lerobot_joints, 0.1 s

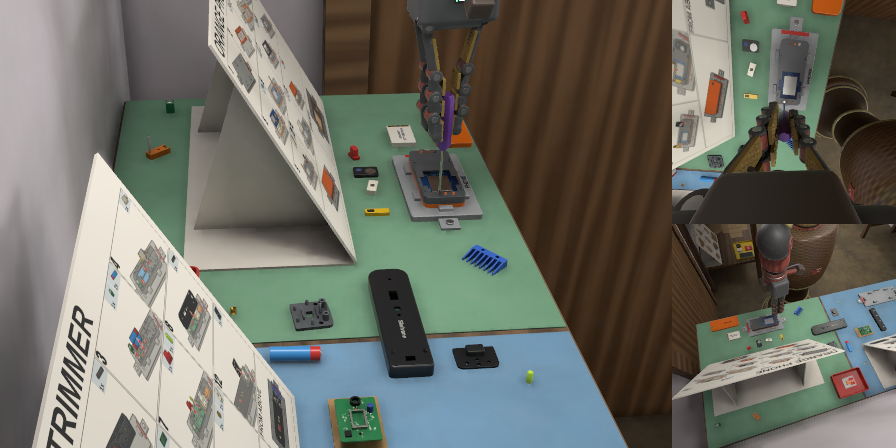R joints 45 9 36 101 0 34 50, 377 -343 927, -1 1 -100, -100 8 1, 14. Torso joints 246. Base. Camera 839 571 1418, -29 -80 -53, -94 33 2
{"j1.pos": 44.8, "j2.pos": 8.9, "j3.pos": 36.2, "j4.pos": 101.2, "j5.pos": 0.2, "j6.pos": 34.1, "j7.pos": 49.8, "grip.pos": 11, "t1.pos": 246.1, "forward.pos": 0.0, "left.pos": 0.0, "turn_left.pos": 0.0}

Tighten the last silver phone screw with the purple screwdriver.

{"j1.pos": 44.8, "j2.pos": 9.0, "j3.pos": 36.3, "j4.pos": 101.0, "j5.pos": 0.6, "j6.pos": 34.1, "j7.pos": 17.5, "grip.pos": 4, "t1.pos": 246.1, "forward.pos": 0.0, "left.pos": 0.0, "turn_left.pos": 0.0}
